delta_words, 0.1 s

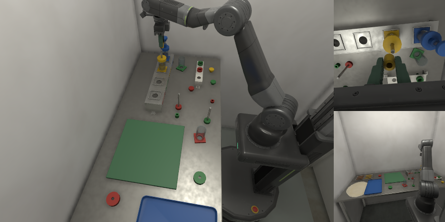R -39 565 915, 0 100 0, 17 0 99, 21. Base. Camera 824, -2 78 62, 100 2 0

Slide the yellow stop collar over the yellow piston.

R left 4 up 3 away 11 tipaway 0 close 21 B500500500
